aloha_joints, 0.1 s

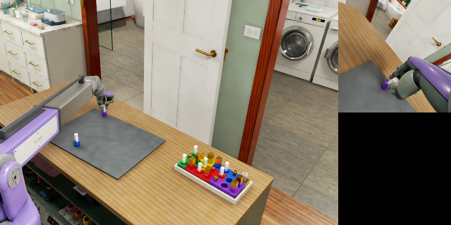R joints -43 82 315 -10 -46 17, 718 605 66, 0 0 -100, 86 50 0, 10, tips 15 34 122, 24 59 122, 7 59 123, -8 32 78, -18 32 70. Torso joints 702. Base. Camera 9 -794 982, 55 66 -52, 78 -62 5
[-0.744, 1.426, 0.315, -0.176, -0.795, 0.299, 0.11, 0.015, 0.034, 0.122, 0.024, 0.059, 0.122, 0.007, 0.059, 0.123, -0.008, 0.032, 0.078, -0.018, 0.032, 0.070, 0.702, 0.000, 0.000, 0.000]

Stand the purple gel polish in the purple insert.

[-0.744, 1.426, 0.315, -0.176, -0.795, 0.299, 0.00, 0.016, 0.042, 0.120, 0.023, 0.057, 0.122, 0.006, 0.056, 0.122, -0.008, 0.031, 0.074, -0.017, 0.031, 0.067, 0.702, 0.000, 0.000, 0.000]
